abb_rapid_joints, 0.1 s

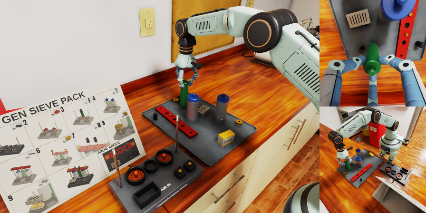R joints 10 50 49 1 76 -60, 650 -116 136, 0 -1 -100, 64 77 -1, 30, tips 0 -25 146, 20 11 146, -19 11 147. Torso joints 307. Base. Camera 98 545 570, 62 -56 -55, -68 -73 -2
MoveAbsJ [10.0,49.9,49.2,0.5,75.6,-60.2], vmax, fine, tool0;
g_MoveTo 30.1;
Set_thumb [0.0,-24.6,146.4];
Set_index [19.7,11.0,145.9];
Set_middle [-18.8,11.4,146.5];
Set_torso [307.0];
Set_base [0.0,0.0,0.0];

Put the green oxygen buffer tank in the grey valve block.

MoveAbsJ [10.0,48.9,45.2,0.5,80.6,-60.1], vmax, fine, tool0;
g_MoveTo 15.3;
Set_thumb [0.0,-12.6,141.7];
Set_index [5.2,3.1,138.9];
Set_middle [-3.3,0.9,138.5];
Set_base [-0.2,-0.1,0.0];
